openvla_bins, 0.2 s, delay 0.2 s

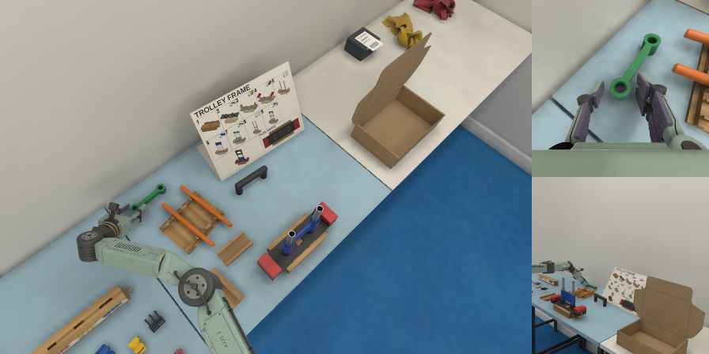R -475 117 1175, 13 -34 93, 98 19 -7, 52. Base. Camera 1142, 3 -46 -89

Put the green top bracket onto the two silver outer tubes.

128 128 128 128 128 128 42 128 128 128
